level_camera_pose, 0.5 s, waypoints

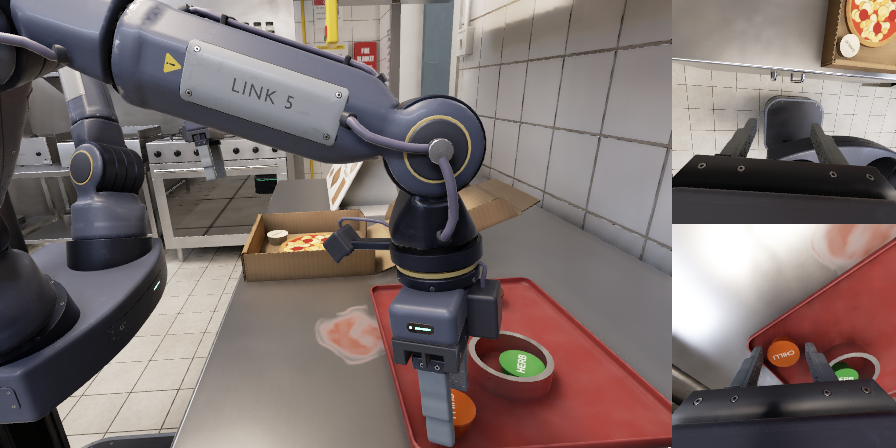R 90 262 266, 12 99 -6, 45 0 89, 55. L -272 168 839, 15 98 -13, 4 -14 -99, 71. Base. Camera 1170, -1 33 94, 100 4 0
R523566316512599494545500589055 L432542460515598487504486401071 B500500500

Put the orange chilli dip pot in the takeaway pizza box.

R522562317512599494545500589039
